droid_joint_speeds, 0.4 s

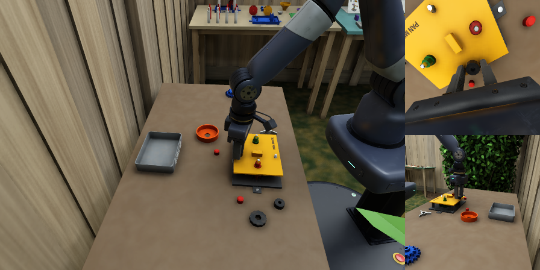R joints 1 42 95 0 43 28, 487 -11 63, 0 0 -100, 49 87 0, 34. Torso joints 449. Base. Camera 671 557 617, -10 -76 -64, -99 14 -2

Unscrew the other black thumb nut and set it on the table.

[0.00, 0.00, 0.00, 0.01, 0.00, 1.95, 0.69, 0.000, 0.000, 0.000, 0.000]
